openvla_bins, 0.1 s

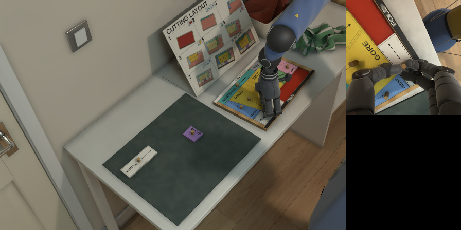R 355 -19 1682, 12 67 74, 22 71 -67, 1, tips 0 -14 159, 15 14 161, -15 6 158. Camera 1313, -9 -65 -76

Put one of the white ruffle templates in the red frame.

128 129 128 128 128 128 0 128 128 128 128 128 128 128 128 128
